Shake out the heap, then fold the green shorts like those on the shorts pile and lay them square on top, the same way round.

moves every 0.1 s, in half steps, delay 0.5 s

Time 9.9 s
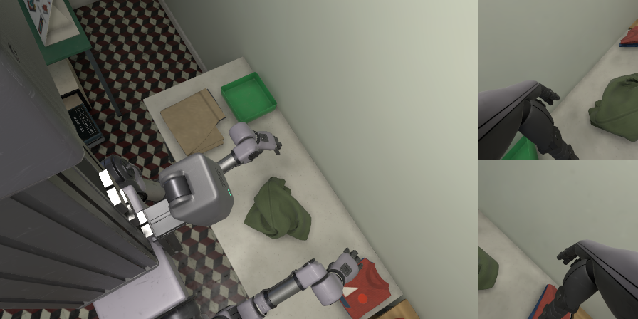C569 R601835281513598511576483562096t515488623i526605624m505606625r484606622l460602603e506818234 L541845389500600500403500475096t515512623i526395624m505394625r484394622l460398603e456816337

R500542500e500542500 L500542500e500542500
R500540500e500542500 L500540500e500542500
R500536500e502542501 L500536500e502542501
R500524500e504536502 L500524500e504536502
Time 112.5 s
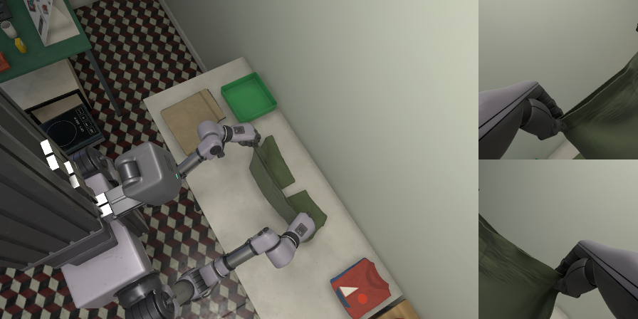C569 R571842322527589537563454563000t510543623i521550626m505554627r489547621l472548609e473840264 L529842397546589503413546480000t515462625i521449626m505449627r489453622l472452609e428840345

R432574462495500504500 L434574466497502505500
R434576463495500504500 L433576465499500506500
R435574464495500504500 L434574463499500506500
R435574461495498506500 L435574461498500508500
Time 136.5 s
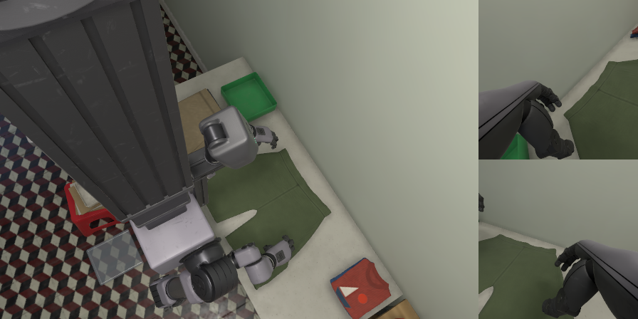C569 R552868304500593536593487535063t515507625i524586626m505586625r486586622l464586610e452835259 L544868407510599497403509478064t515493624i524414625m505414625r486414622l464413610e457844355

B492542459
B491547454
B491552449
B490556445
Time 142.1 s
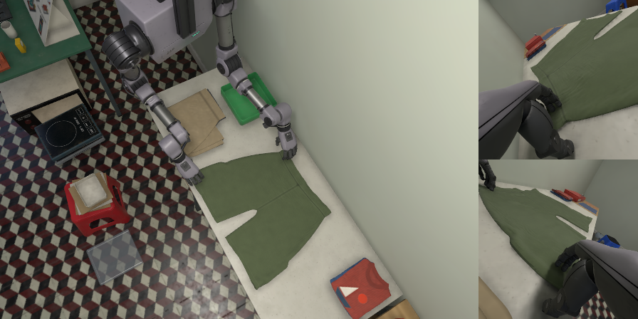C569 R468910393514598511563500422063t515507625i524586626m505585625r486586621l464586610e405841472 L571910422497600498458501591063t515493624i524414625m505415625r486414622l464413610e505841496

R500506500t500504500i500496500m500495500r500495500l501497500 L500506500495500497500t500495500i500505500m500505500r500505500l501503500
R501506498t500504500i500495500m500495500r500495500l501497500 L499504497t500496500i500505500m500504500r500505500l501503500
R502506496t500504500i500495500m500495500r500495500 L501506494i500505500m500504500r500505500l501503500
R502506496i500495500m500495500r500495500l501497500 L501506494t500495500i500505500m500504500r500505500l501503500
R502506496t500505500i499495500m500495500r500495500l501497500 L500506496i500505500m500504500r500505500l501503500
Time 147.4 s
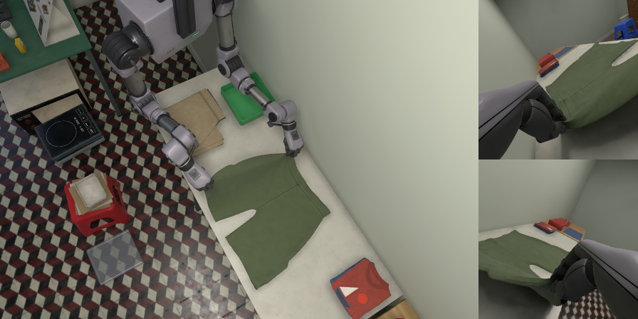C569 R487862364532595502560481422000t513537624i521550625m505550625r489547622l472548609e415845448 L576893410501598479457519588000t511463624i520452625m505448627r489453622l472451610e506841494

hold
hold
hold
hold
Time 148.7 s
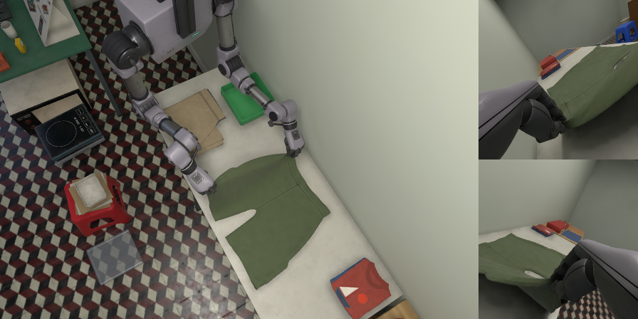C569 R490859360533595501560480423000t513537624i521550625m505550625r489547622l472548609e418845442 L576891409501597477457521588000t511463624i520452625m505448627r489453622l472451610e507841494

B554487500
B560486500
B563485500
B563485500
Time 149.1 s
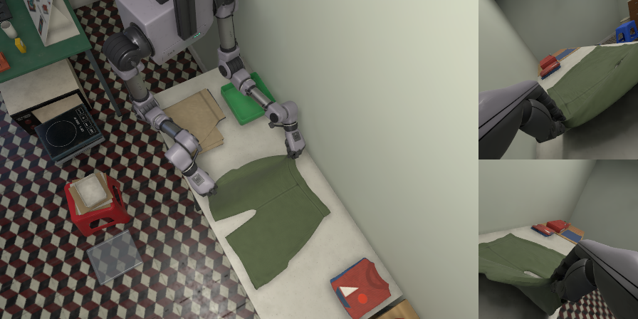C569 R491859357532595501560480423000t513537624i521550625m505550625r489547622l472548609e420845439 L578891407501597478457521588000t511463624i520452625m505448627r489453622l472451610e508841491

B562485500
B557486500
B550488500
B541491500
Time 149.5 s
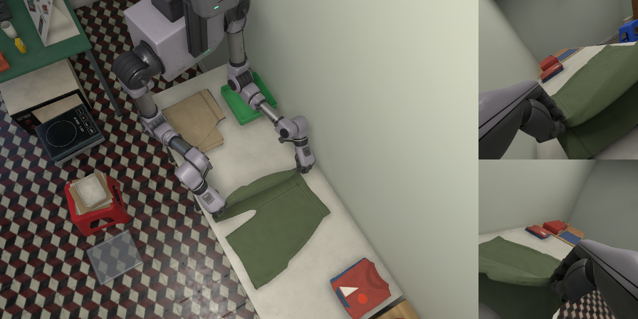C569 R502859337533595501560480423000t513537624i521550625m505550625r489547622l472548609e431845419 L589891387501597477457521588000t511463624i520452625m505448627r489453622l472451610e519841471

B529493500
B517496500
hold
hold
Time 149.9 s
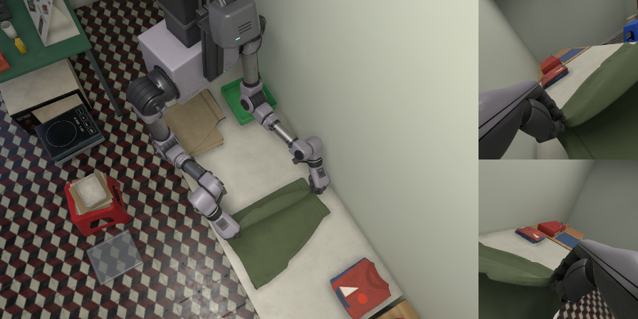C569 R515859314533595501560480423000t513537624i521550625m505550625r489547622l472548609e444845396 L602891363501597477457521588000t511463624i520452625m505448627r489453622l472451610e532841448

hold
hold
hold
hold
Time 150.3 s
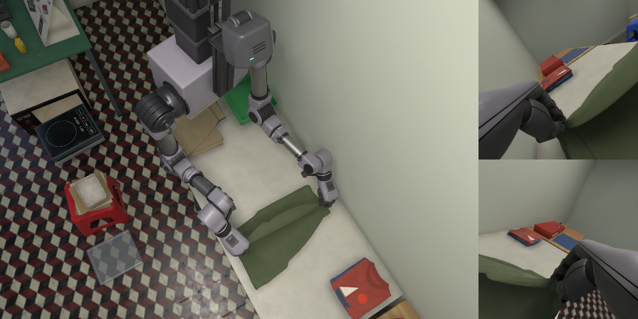C569 R523858301533595501560480423000t513537624i521550625m505550625r489547622l472548609e450845383 L609891350501597477457521588000t511463624i520452625m505448627r489453622l472451610e539841436

hold
hold
hold
hold
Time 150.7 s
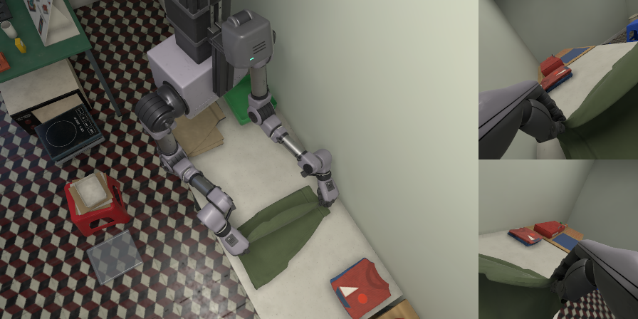C569 R522859302533595501560480423000t513537624i521550625m505550625r489547622l472548609e450845384 L609891351501597477457521588000t511463624i520452625m505448627r489453622l472451610e539841436

hold
hold
hold
hold
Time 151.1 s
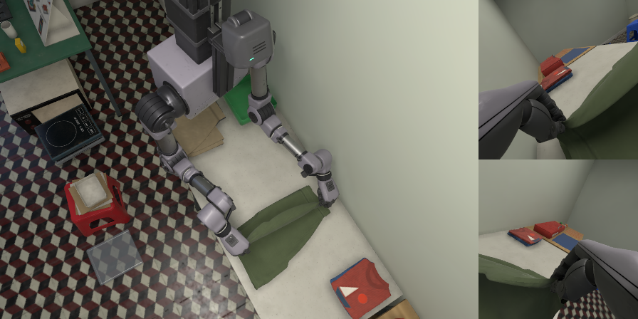C569 R522859302533595501560480423000t513537624i521550625m505550625r489547622l472548609e450845384 L609891351501597477457521588000t511463624i520452625m505448627r489453622l472451610e539841436

hold
hold
hold
hold
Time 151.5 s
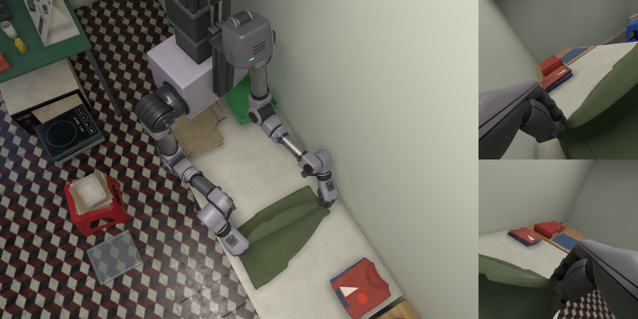C569 R522859302533595501560480423000t513537624i521550625m505550625r489547622l472548609e450845384 L609891351501597477457521588000t511463624i520452625m505448627r489453622l472451610e539841436

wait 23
R512512481500502504500 L505506496505500503500
R524524463502504510500 L506510492510498503500
R529528454502506510500 L511510488512498504500
R525532457501506512500 L507512490512498504500
R523536460501506512500 L506514492512498504500
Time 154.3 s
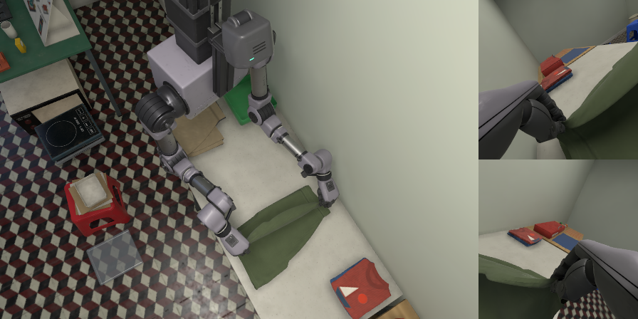C569 R522859302533595501560480423000t513537624i521550625m505550625r489547622l472548609e450845384 L609891351501597477457521588000t511463624i520452625m505448627r489453622l472451610e539841436

R525536461501506512500 L506514492512498502500
R524540463502506513500 L509512491512498502500
R523542465502506513500 L506514492513498505500
R522546466502506510500 L508514493513498505500
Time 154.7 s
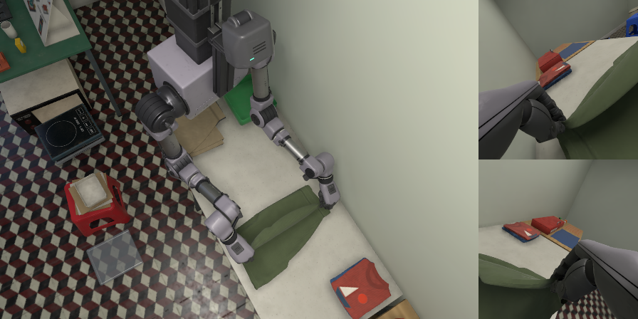C569 R526864294527596501559485421000t513537624i521550625m505550625r489547622l472548609e456844379 L610893349499599484456514589000t511463624i520452625m505448627r489453622l472451610e541839433

R519546467502506510500 L508514493512500504500
R518550471502506513500 L505514494512498504500
R517552473502506513500 L507514495512498504500
R517552475502508510500 L508514493511498506500
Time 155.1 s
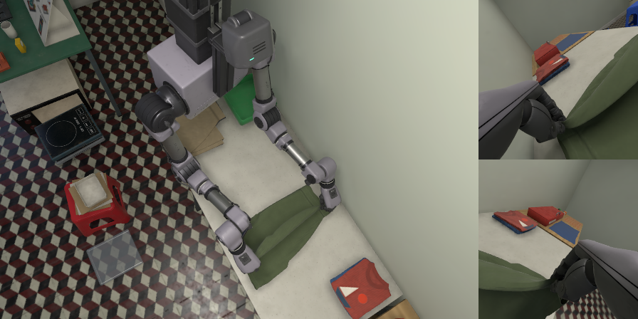C569 R531873286518598502557492418000t513537624i521550625m505550625r489547622l472548609e464842372 L611896348496600493454505589000t511463624i520452625m505448627r489453622l472451610e544837428

R515556476503508511500 L507516495512498506500
R515556481503506511500 L507516495513498505500
R513558480502506513500 L507516495512498504500
R511560483502508513500 L507516495512498504500
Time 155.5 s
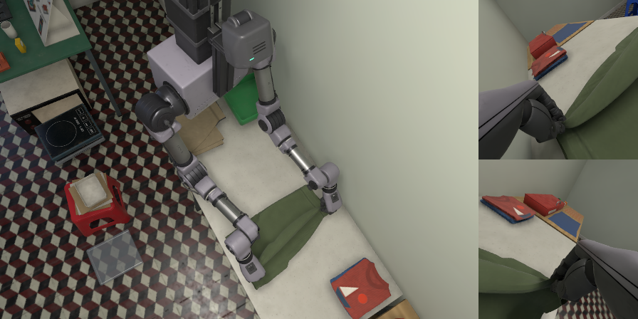C569 R535883280510599504553498415000t513537624i521550625m505550625r489547622l472548609e471839366 L612900347493600502453495588000t511463624i520452625m505448627r489453622l472451610e548833422

R509558487503508511500 L506516497512498504500
R505534494
R501512498
hold
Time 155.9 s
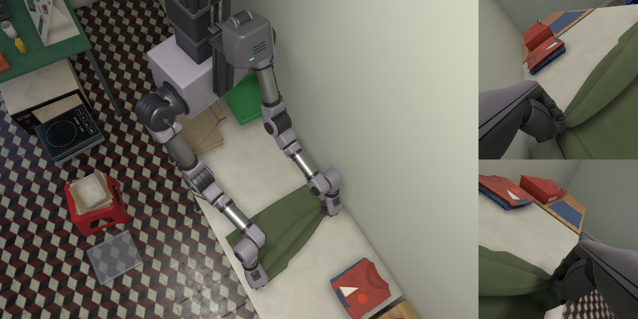C569 R538895275502600506549504413000t513537624i521550625m505550625r489547622l472548609e478834359 L614903346489599510452486587000t511463624i520452625m505448627r489453622l472451610e553828417

hold
hold
hold
hold
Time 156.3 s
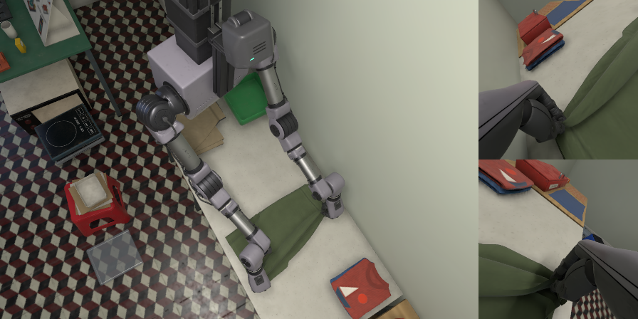C569 R540904272497600508545509411000t513537624i521550625m505550626r489547622l472548609e485828352 L615905345487598516452480585000t511463624i520452625m505448627r489453622l472451610e558822411

Rt508544474i498474486m500487493r500501500l500501500 Lt510456474i498524486m500515491r500499500l500499500
Rt505526488i499491496m500501498r499510501l498508502 Lt507473488i499507496m500501496r499490501l498493501
Rt502493500i502519502m500517501r498527502l495524502 Lt504507500i502481502m500484500r498474502l495476502
Rt502472501i503531501m500529501r497536501l493532500 Lt504528501i503470501m500474499r497464501l493468500
Rt502466501i503532499m500524499r498524499 Lt504534501i503468499m500477499r498475499
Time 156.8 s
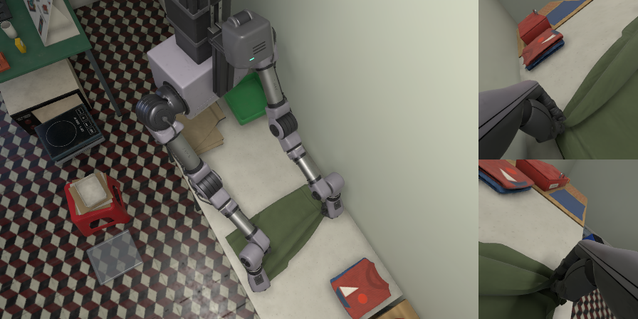C569 R539904272497600508545509411000t513537624i521550625m505550626r489547622l472548609e485828352 L614905345487598516452480585000t511463624i520452625m505448627r489453622l472451610e558822411

Rt501478500i502519498m500517499r499511498 Lt501523500i502480498m500483499r499489498
Rt500494499i501506499l499505499 Lt500507499i501493499r500497498l499495499
Rm500503500 Lm500497500r500499499
Lt500499500
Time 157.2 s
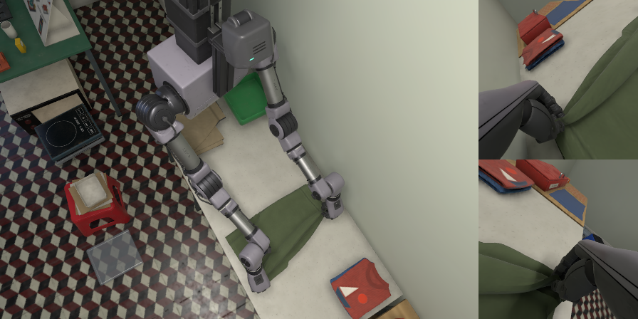C569 R539905272496600508545509411008t514537623i521559627m505562626r488566624l468565612e485828352 L615905346487598516452480585009t513463623i522441626m505438626r488434624l468435612e558822411

hold
hold
hold
hold
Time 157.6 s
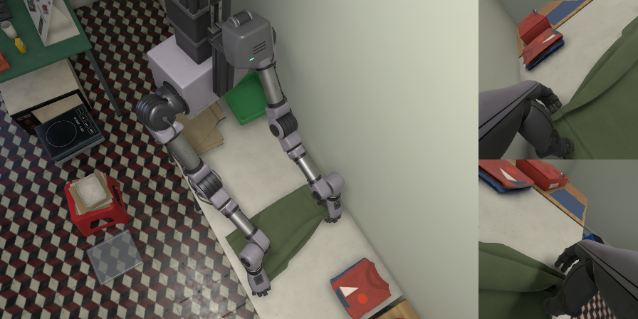C569 R539905272496600508545509411060t515509624i524584626m505584626r486584622l464584610e485828352 L615905346487598516452480585060t515491624i524416625m505416625r486416622l464416610e558822411

R499480502t500498500i500502500m500502500r500502500l500502500 L500482500
R499462502t500495500i501505500m500506500r499506500 L500462500
R500452500t500492500i501508500m500509500r499509500l499504499 L500452500
R501456503t500490500i501510500m500510500r499510500l499507498 L499454502
R501472519503492499500t500489500i501511500m500510500r499510500l498509497 L495462504497502501500
R501488537506486497500t500489500i501509500m500510500r499510500l498510496 L490470511496504500500
R500500547507484495500t500490499i501509499m500510500r499509500l498509496 L488476514494504499500
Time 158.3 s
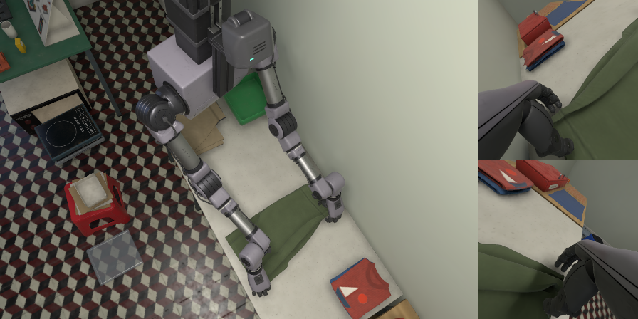C569 R539902273496600508545509411061t515509624i524585626m505585625r486585622l464586610e484828352 L615903345487598516452480585060t515491624i524416625m505416625r486416622l464416609e557823412

R502500548505482494500r499507500 L489474512494504499500
R503498547507482495500 L491474513495504497500
R503498547507482495500 L491474513494504499500
R503500547507482495500 L489476512492504498500
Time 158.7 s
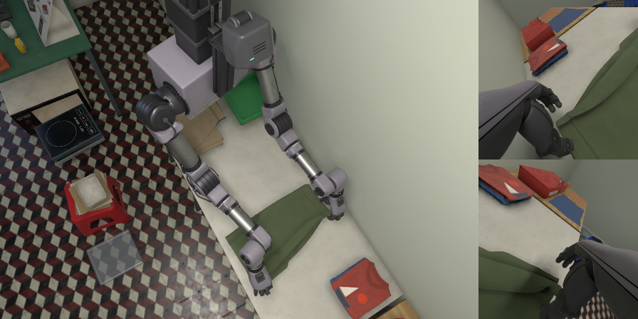C569 R539894275497600509548509413088t515496624i525599626m505598626r485598622l462595607e482831356 L614894346487598515452481586060t515491624i524416625m505416625r486416622l464416609e554827415

R504500549507482495500 L491476513492504498500
R502498548507482495500 L488476514494504499500
R501500546507482495500 L491474513494504499500
R503498547507482495500 L491474513495504497500
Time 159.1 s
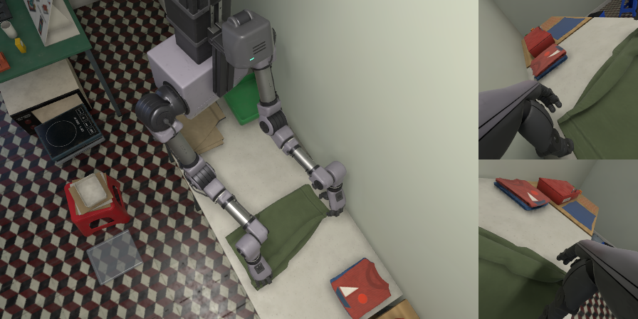C569 R540894285499599513559511420096t515488623i526604625m505606626r484607622l461601604e479835362 L612888349489599511455486588060t515491624i524416625m505416625r486416622l464416609e549831419

R502500548507482495500 L491474513495502497500
R502500548507482495500 L489474512494504499500
R503500547507484495500 L489474512494504499500
R504498545507484495500 L491476513492504498500
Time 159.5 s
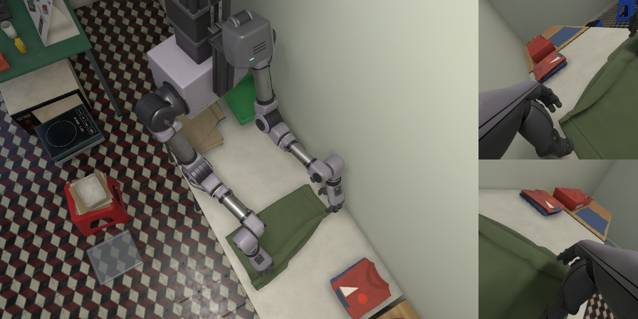C569 R541894296501598518570512430096t515488623i526604625m505606626r484607622l461601604e476838368 L610883352491599506457491590060t515491624i524416625m505416625r486416622l464416609e545834424

R502498544507484495500 L492476511494504499500
R502498526505490496500 L494486508
R502500510 L499494502498500499500
hold
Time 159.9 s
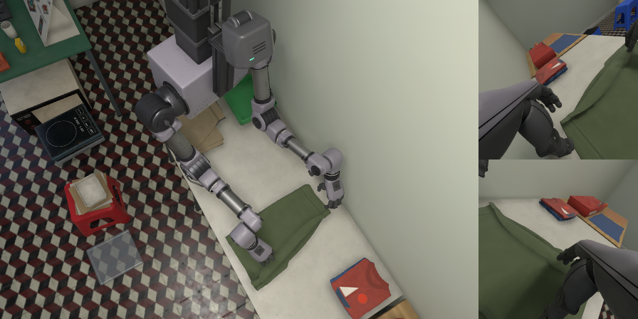C569 R541894306502597523579512440096t515488623i526604625m505606626r484607622l461601604e474840373 L608877354493600501460496591060t515491624i524416625m505416625r486416622l464416609e542837427

hold
R501516498
R502532496
R504540497
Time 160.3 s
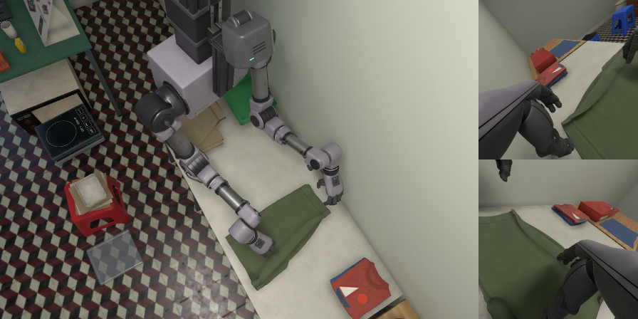C569 R542893314503596527585511448096t515488623i526604625m505606626r484607622l461601604e472841377 L606873356494600498461500592060t515491624i524416625m505416625r486416622l464416609e540838430

R504540497
R504540497
R503536495
R512524486497500501500
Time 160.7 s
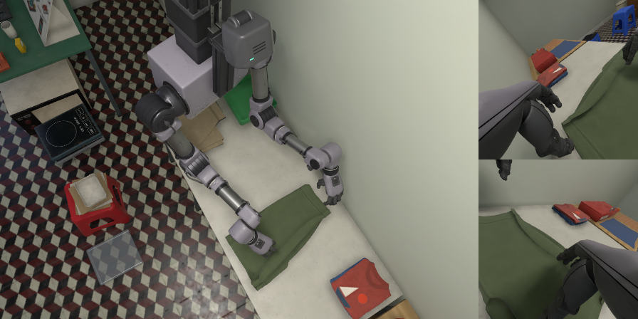C569 R542896313503596527585512448096t515488623i526604625m505606626r484607622l461601604e472841377 L606873356494600497461500592060t515491624i524416625m505416625r486416622l464416609e540838430

R521508477497502501500
R526500471497502501500
R525500470496504503500
R524500472496504503500
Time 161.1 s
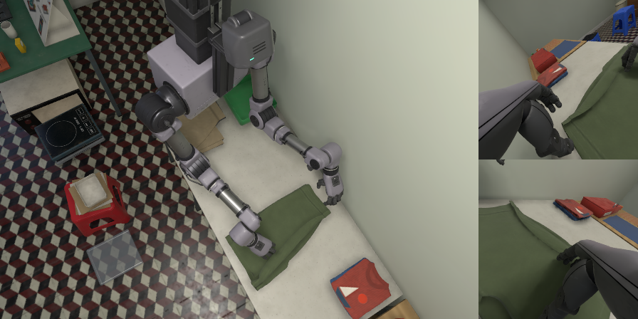C569 R543904313503596527585512448096t515488623i526604625m505606626r484607622l461601604e473840375 L606873356494600497461500592060t515491624i524416625m505416625r486416622l464416609e540838430

R526500473496502500500
R524500472496502500500
R524500472496504503500
R524500472496504503500
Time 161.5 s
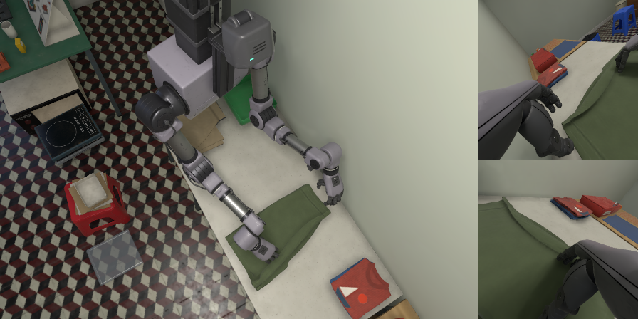C569 R547906308503597525584512447096t515488623i526604625m505606626r484607622l461601604e476838370 L606873356494600497461500592060t515491624i524416625m505416625r486416622l464416609e540838430

R526500473
R524500472496502500500
R525500470496504500500
R526500471496504503500
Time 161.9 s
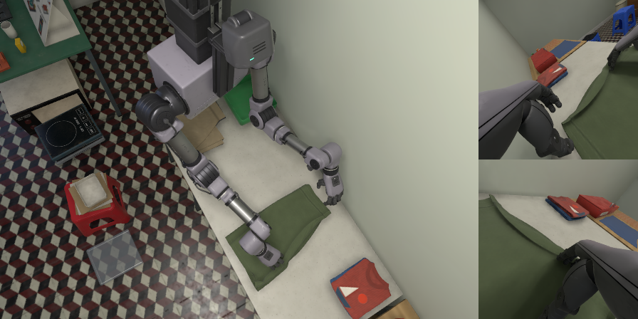C569 R552906302502597523583511445096t515488623i526604625m505606626r484607622l461601604e482834364 L606873356494600497461500592060t515491624i524416625m505416625r486416622l464416609e540838430

R526498473496502503500
R517484480
R507474490
R503470495
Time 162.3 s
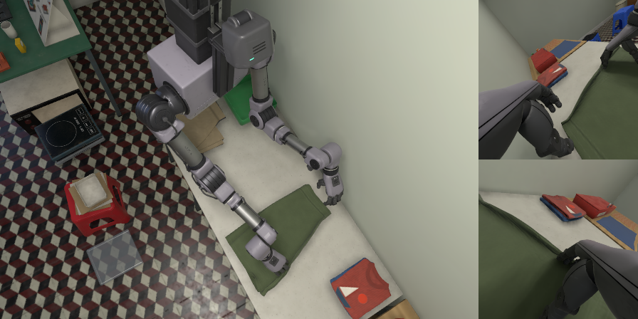C569 R557906296502598520581510443096t515488623i526604625m505606626r484607622l461601604e488828358 L606873356494600497461500592060t515491624i524416625m505416625r486416622l464416609e540838430

R505470496
R505468494
R504470493
R502482496
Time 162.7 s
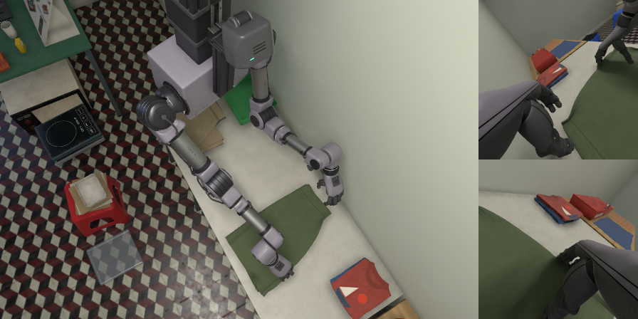C569 R561904290501598519580511441096t515488623i526604625m505606626r484607622l461601604e494821351 L606873356494600497461500592060t515491624i524416625m505416625r486416622l464416609e540838430

hold
R500500500
hold
hold
